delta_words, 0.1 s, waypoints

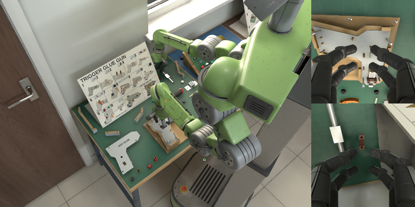R 1 1220 1126, -9 99 -5, -86 -10 -51, 20, tips 18 -18 147, 18 18 147, -18 18 146, -18 -18 146. L 27 1190 742, 4 100 3, -62 0 79, 23, tips 18 20 147, 18 -19 146, -18 -20 146, -18 19 146. Base. Camera 2009, 0 81 58, 100 0 0

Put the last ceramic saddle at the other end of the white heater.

R down 24 tipaway 0 close 1t500501500i500499500m500499500r500501500 L down 1 open 1t500500500i500500500m500500500r500500500 B500500500
